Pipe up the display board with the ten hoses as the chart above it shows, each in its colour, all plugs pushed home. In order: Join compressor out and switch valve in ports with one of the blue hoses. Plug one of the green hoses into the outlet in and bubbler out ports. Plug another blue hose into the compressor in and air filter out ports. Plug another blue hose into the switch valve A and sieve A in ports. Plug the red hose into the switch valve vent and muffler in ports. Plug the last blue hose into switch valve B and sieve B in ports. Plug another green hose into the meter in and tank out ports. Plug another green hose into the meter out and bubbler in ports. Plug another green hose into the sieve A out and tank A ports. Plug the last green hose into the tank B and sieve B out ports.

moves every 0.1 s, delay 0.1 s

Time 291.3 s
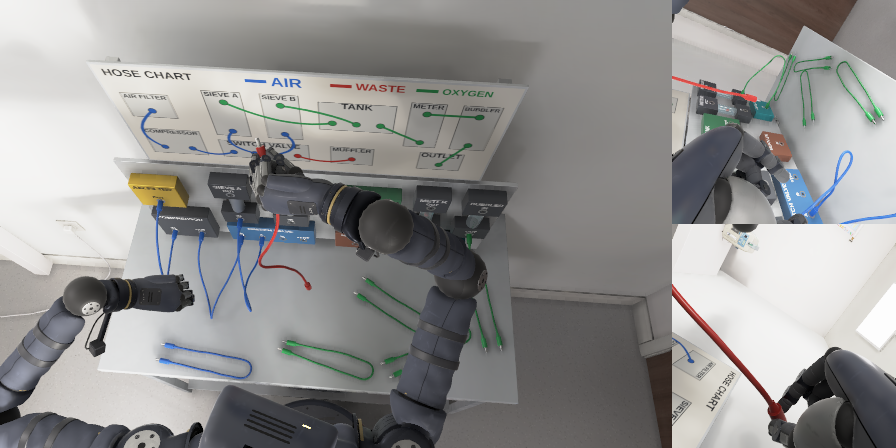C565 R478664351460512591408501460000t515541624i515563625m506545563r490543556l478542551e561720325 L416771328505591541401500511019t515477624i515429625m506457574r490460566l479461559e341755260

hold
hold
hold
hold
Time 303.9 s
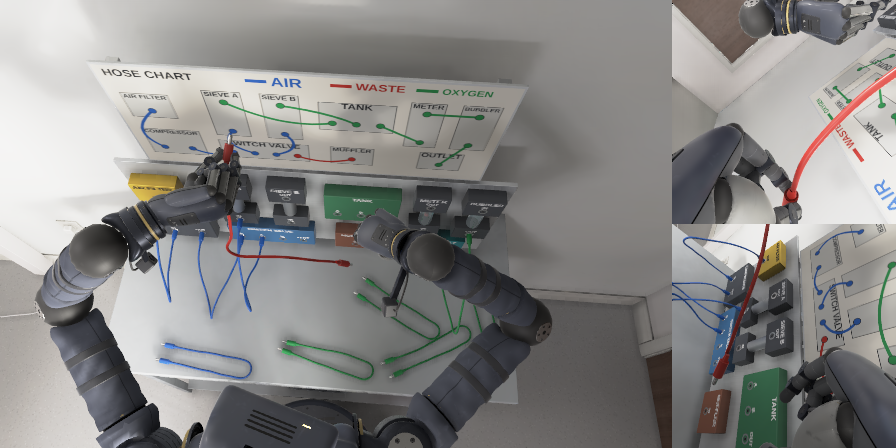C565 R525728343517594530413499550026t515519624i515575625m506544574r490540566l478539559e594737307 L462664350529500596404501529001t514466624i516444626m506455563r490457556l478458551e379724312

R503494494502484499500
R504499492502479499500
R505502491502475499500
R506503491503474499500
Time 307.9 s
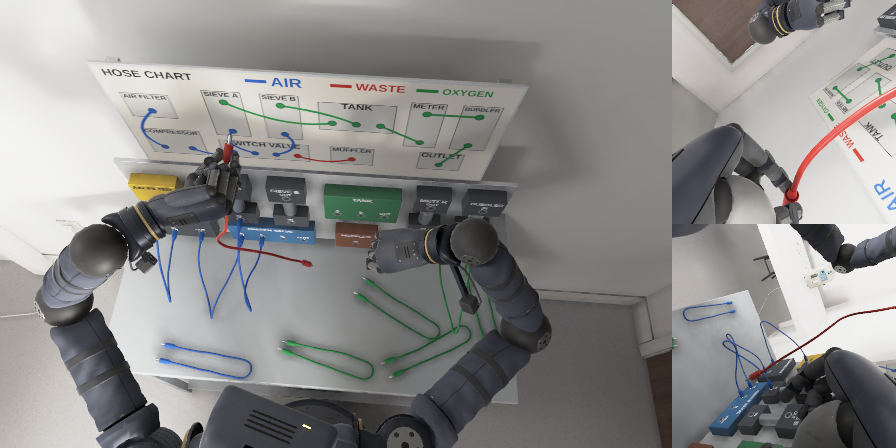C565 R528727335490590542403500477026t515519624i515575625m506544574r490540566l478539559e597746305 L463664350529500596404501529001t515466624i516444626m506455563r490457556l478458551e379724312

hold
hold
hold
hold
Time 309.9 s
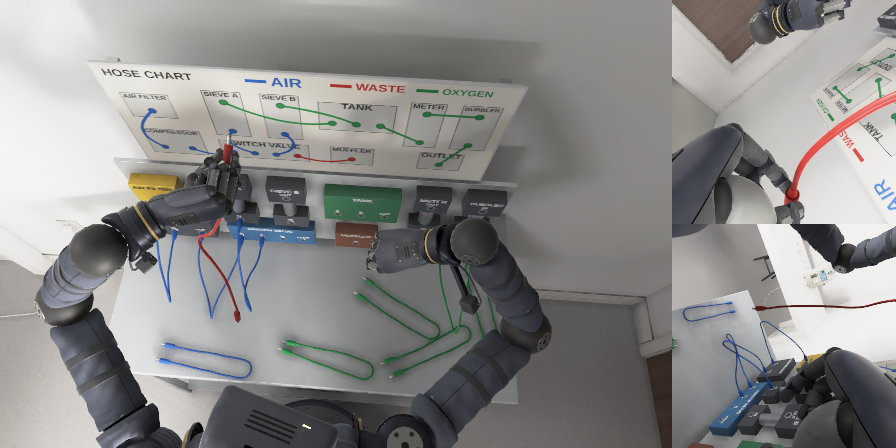C565 R528727335490590542403500477026t515519624i515575625m506544574r490540566l478539559e597746305 L463664350529500596404501529002t517466624i516444626m506455563r490457556l478458551e379724312

hold
hold
hold
hold
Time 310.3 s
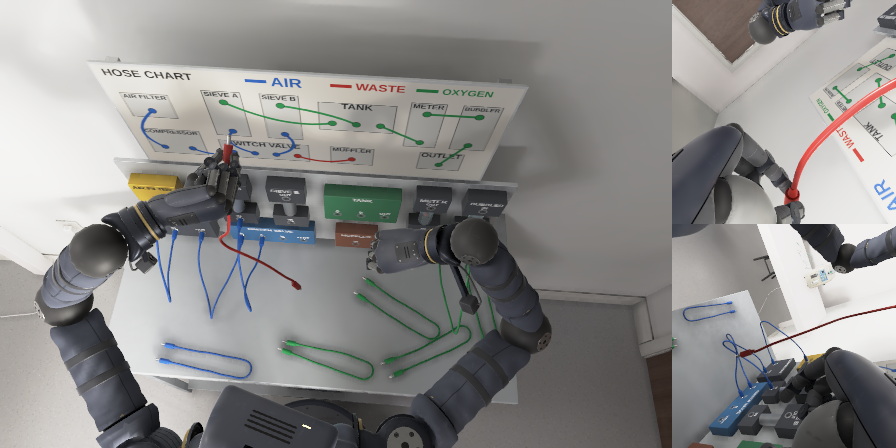C565 R528727335490590542403500477026t515519624i515575625m506544574r490540566l478539559e597746305 L463664350529500596404501529002t517466624i516444626m506455563r490457556l478458551e379724312

hold
hold
hold
hold
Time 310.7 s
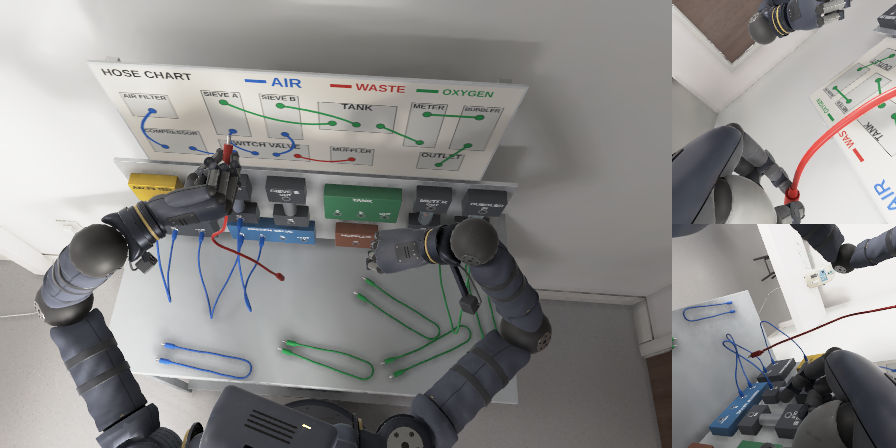C565 R528727335490590542403500477026t515519624i515575625m506544574r490540566l478539559e597746305 L463664350529500596404501529002t517466624i516444626m506455563r490457556l478458551e379724312

hold
hold
Lt502471487
hold
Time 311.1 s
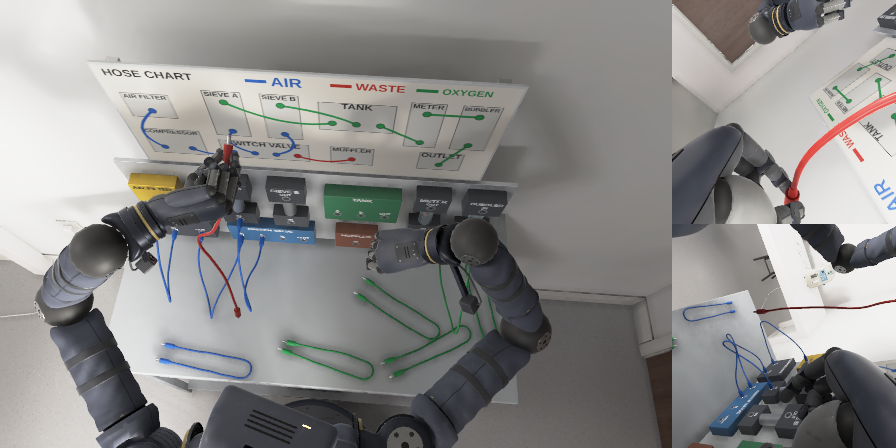C565 R528727335490590542403500477026t515519624i515575625m506544574r490540566l478539559e597746305 L463664350529500596404501529002t517466624i516444626m506455563r490457556l478458551e379724312

hold
hold
hold
hold
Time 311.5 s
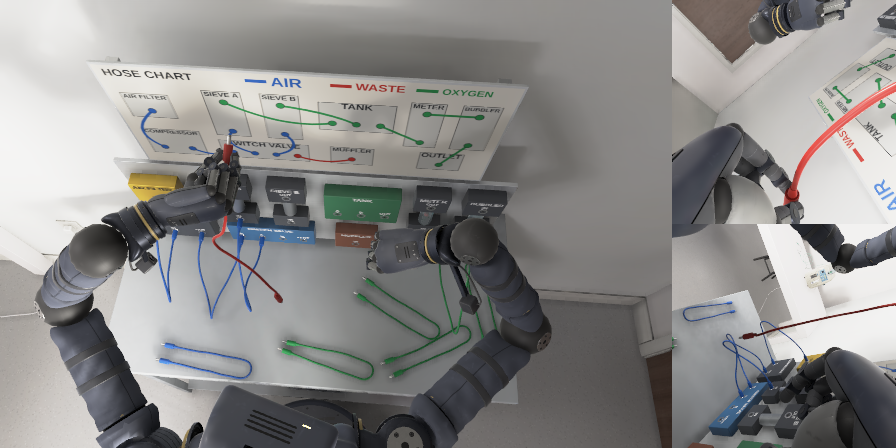C565 R528727335490590542403500477026t515519624i515575625m506544574r490540566l478539559e597746305 L463664350529500596404501529001t516466624i516444626m506455563r490457556l478458551e379724312

hold
hold
hold
hold
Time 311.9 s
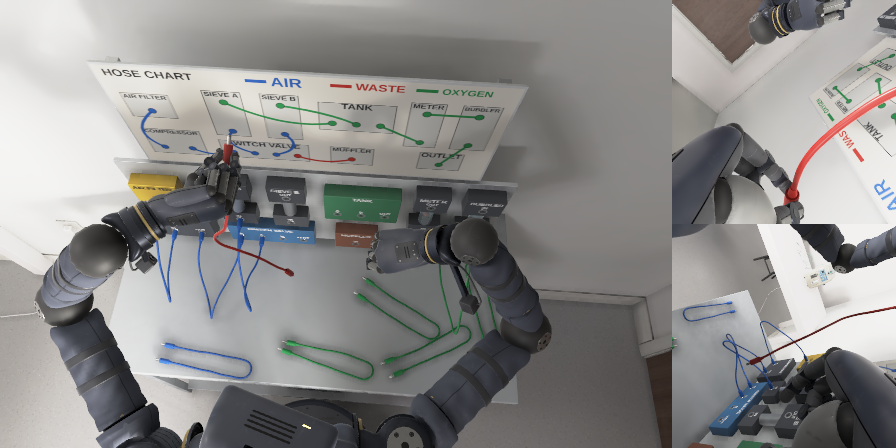C565 R528727335490590542403500477026t515519624i515575625m506544574r490540566l478539559e597746305 L463664350529500596404501529001t516466624i516444626m506455563r490457556l478458551e379724312

hold
hold
hold
hold
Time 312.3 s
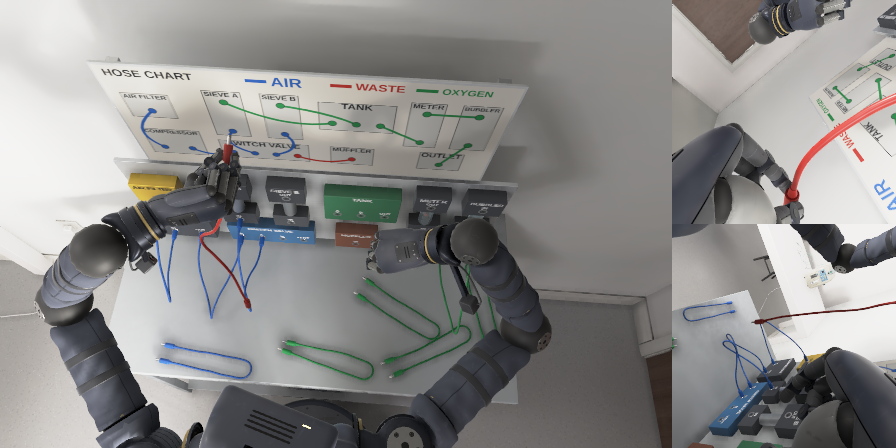C565 R528727335490590542403500477026t515519624i515575625m506544574r490540566l478539559e597746305 L463664350529500596404501529001t516466624i516444626m506455563r490457556l478458551e379724312

hold
hold
hold
hold
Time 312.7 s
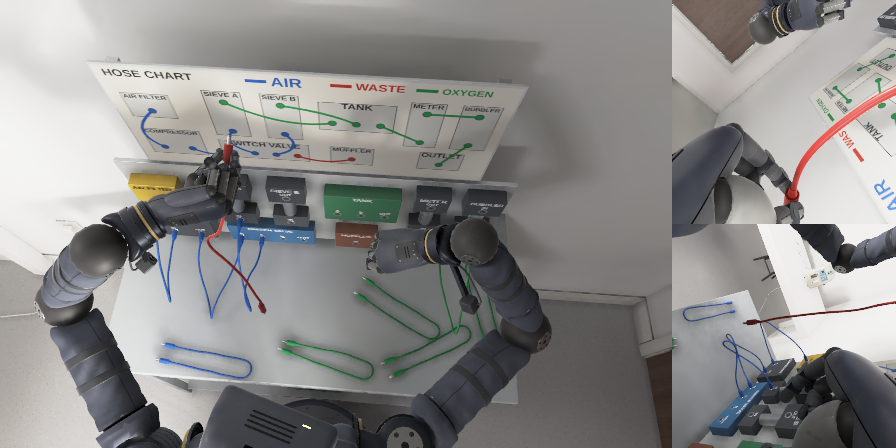C565 R528727335490590542403500477026t515519624i515575625m506544574r490540566l478539559e597746305 L463664350529500596404501529001t516466624i516444626m506455563r490457556l478458551e379724312

hold
hold
hold
hold
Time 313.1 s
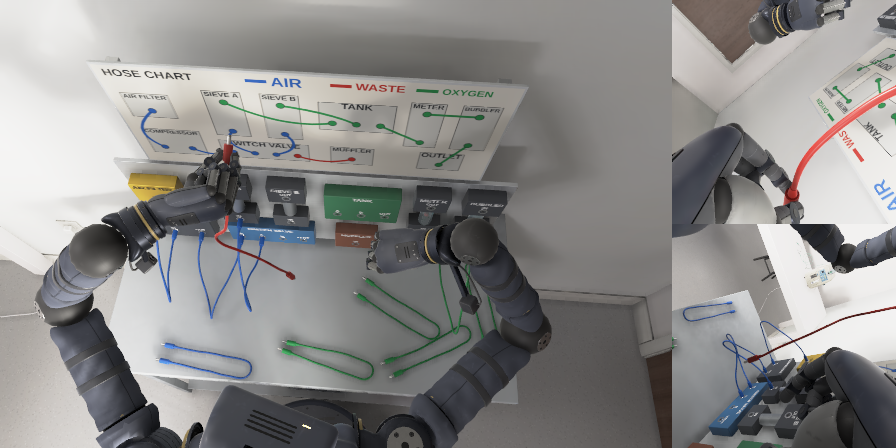C565 R528727335490590542403500477026t515519624i515575625m506544574r490540566l478539559e597746305 L463664350529500596404501529001t516466624i516444626m506455563r490457556l478458551e379724312

hold
hold
hold
hold
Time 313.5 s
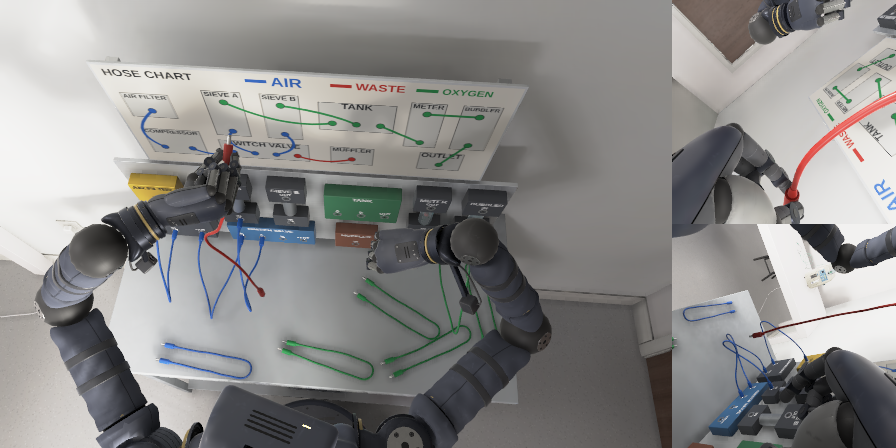C565 R528727335490590542403500477026t515519624i515575625m506544574r490540566l478539559e597746305 L463664350529500596404501529001t516466624i516444626m506455563r490457556l478458551e379724312

hold
hold
hold
Lt501471487i506531484
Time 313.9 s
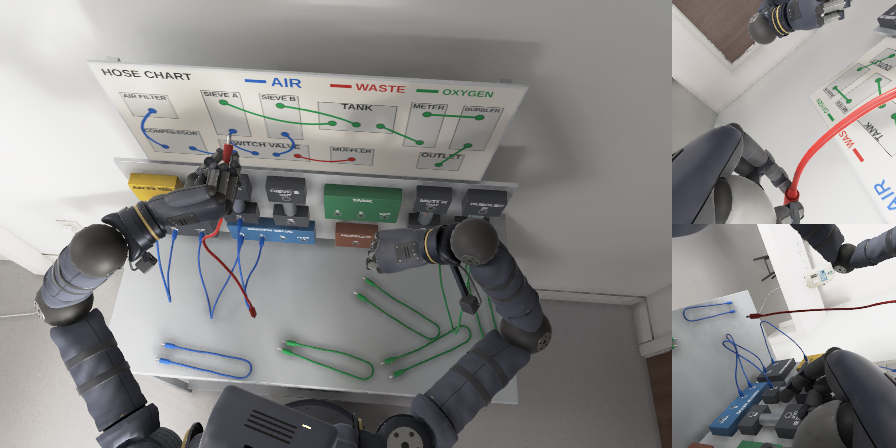C565 R528727335490590542403500477026t515519624i515575625m506544574r490540566l478539559e597746305 L463664350529500596404501529001t516466624i516444626m506455563r490457556l478458551e379724312

hold
hold
hold
hold
